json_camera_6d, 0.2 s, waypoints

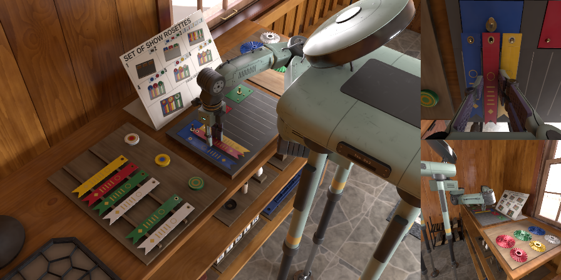R 10 -7 1502, 3 71 70, 65 -55 53, 29. Base. Camera 1132, 0 -69 -72
{"arm": {"position": [0.010, -0.007, 1.502], "rotation": [-0.762, -0.440, 0.476, 0.647, -0.550, 0.528], "gripper": 0.029}, "base": [0.000, 0.000, 0.000]}

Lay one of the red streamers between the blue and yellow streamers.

{"arm": {"position": [0.010, -0.003, 1.505], "rotation": [-0.762, -0.440, 0.475, 0.647, -0.550, 0.528], "gripper": 0.028}, "base": [0.000, 0.000, 0.000]}
